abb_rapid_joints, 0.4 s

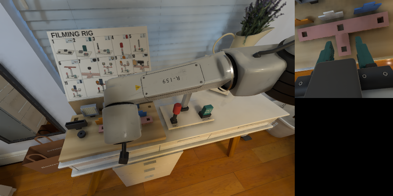R joints 12 96 -103 109 -121 72 -91, 765 297 853, 50 15 -85, 28 -96 0, 48. Torso joints 327. Base. Head 4 44. Camera 524 201 1252, 71 5 -70, 7 -100 0
MoveAbsJ [12.3,96.5,-103.5,108.8,-121.0,71.6,-91.4], vmax, fine, tool0;
g_MoveTo 47.6;
Set_torso [326.9];
Set_base [0.0,0.0,0.0];
Set_head [3.8,44.2];

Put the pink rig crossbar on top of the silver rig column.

MoveAbsJ [11.2,95.7,-104.0,107.7,-121.6,71.4,-91.3], vmax, fine, tool0;
g_MoveTo 50.6;
Set_base [0.0,0.1,0.0];
Set_head [3.9,44.3];
